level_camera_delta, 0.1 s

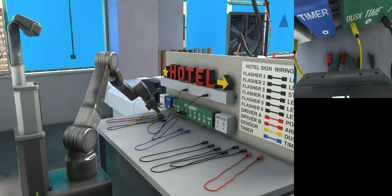R 78 503 1776, 55 82 15, 27 0 -96, 21. Base. Camera 1383, 0 21 98, 100 2 0

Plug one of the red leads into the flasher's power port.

R501503500
